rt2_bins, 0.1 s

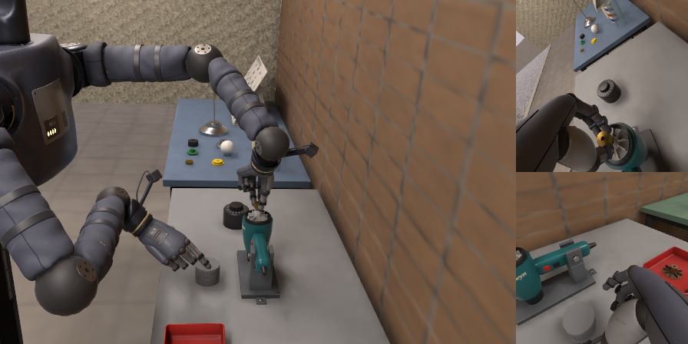R 419 2 86, 42 49 -77, 76 -65 0, 57, tips 15 -3 125, 15 96 125, 6 43 75, -10 40 66, -22 39 59. L 559 127 174, 0 0 -100, 37 -93 0, 13, tips 15 -33 124, 23 -60 125, 7 -62 125, -10 -43 56, -22 -42 51. Camera 612 -1001 735, -5 92 -39, 100 8 5

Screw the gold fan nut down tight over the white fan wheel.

0 128 128 128 128 128 128 103 128 128 128 128 128 128 128 128 128 128 128 128 128 128 128 128 128 127 128 128 128 254 128 128 128 128 128 128 128 128 128 128 128 128 128 128 128
